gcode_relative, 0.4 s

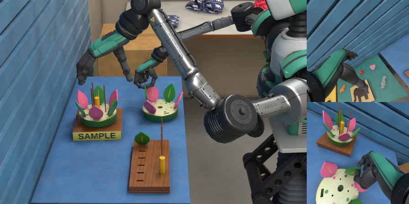R 498 -491 908, -4 25 -97, 99 -8 -6, 0, tips 17 36 106, 19 53 108, 6 45 63, -10 43 56, -22 41 51. L 556 246 1306, 1 0 -100, -100 0 -1, 96, tips 15 12 123, 21 -106 124, 4 -106 125, -13 -107 122, -28 -104 102. Base. Camera 396 1381 1831, 3 -88 -47, -100 -3 -1

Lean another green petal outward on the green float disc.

T1 G91 G1 X10.3 Y11.6 Z-7.9 A-8.9 B8.4 C-1.9 S0.0
